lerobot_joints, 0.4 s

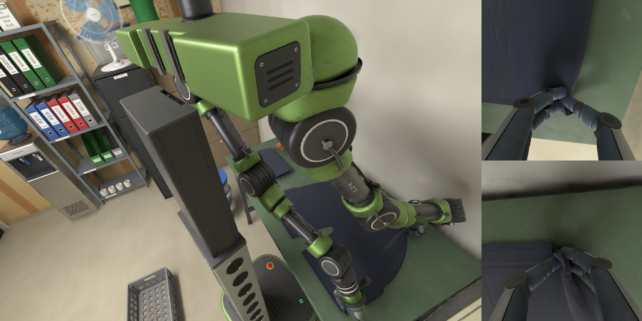R joints 24 25 45 44 -79 65, 573 -351 17, 9 3 -100, -22 -97 -5, 2, tips 0 -7 143, 12 6 147, -12 16 144. L joints -84 28 41 17 -31 150, 129 -362 18, 5 0 -100, -21 -98 -1, 0, tips 0 10 143, 12 -2 145, -12 -4 144. Torso joints 773. Base. Camera -188 -452 935, 36 69 -63, 79 -58 -18
{"right_j1.pos": 24.0, "right_j2.pos": 24.7, "right_j3.pos": 45.2, "right_j4.pos": 43.5, "right_j5.pos": -79.3, "right_j6.pos": 65.0, "right_grip.pos": 1, "right_thumb_x.pos": 0.0, "right_thumb_y.pos": -7.4, "right_thumb_z.pos": 143.3, "right_index_x.pos": 11.5, "right_index_y.pos": 6.4, "right_index_z.pos": 146.9, "right_middle_x.pos": -11.5, "right_middle_y.pos": 16.1, "right_middle_z.pos": 143.6, "left_j1.pos": -84.4, "left_j2.pos": 27.8, "left_j3.pos": 41.0, "left_j4.pos": 17.0, "left_j5.pos": -31.0, "left_j6.pos": 149.8, "left_grip.pos": 0, "left_thumb_x.pos": 0.0, "left_thumb_y.pos": 9.7, "left_thumb_z.pos": 143.0, "left_index_x.pos": 11.5, "left_index_y.pos": -2.1, "left_index_z.pos": 145.0, "left_middle_x.pos": -11.5, "left_middle_y.pos": -4.0, "left_middle_z.pos": 143.8, "t1.pos": 773.2, "forward.pos": 0.0, "left.pos": 0.0, "turn_left.pos": 0.0}

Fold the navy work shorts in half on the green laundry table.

{"right_j1.pos": 26.9, "right_j2.pos": 22.8, "right_j3.pos": 47.0, "right_j4.pos": 53.2, "right_j5.pos": -83.2, "right_j6.pos": 57.6, "right_grip.pos": 0, "right_thumb_x.pos": 0.0, "right_thumb_y.pos": 14.9, "right_thumb_z.pos": 130.3, "right_index_x.pos": 11.5, "right_index_y.pos": -16.2, "right_index_z.pos": 135.0, "right_middle_x.pos": -11.5, "right_middle_y.pos": 5.6, "right_middle_z.pos": 139.5, "left_j1.pos": -82.3, "left_j2.pos": 14.0, "left_j3.pos": 64.0, "left_j4.pos": 22.6, "left_j5.pos": -32.4, "left_j6.pos": 144.5, "left_grip.pos": 0, "left_thumb_x.pos": 0.0, "left_thumb_y.pos": -10.7, "left_thumb_z.pos": 131.9, "left_index_x.pos": 11.5, "left_index_y.pos": 15.0, "left_index_z.pos": 135.2, "left_middle_x.pos": -11.5, "left_middle_y.pos": 8.9, "left_middle_z.pos": 137.3, "t1.pos": 773.2, "forward.pos": -0.1, "left.pos": 0.0, "turn_left.pos": 0.0}
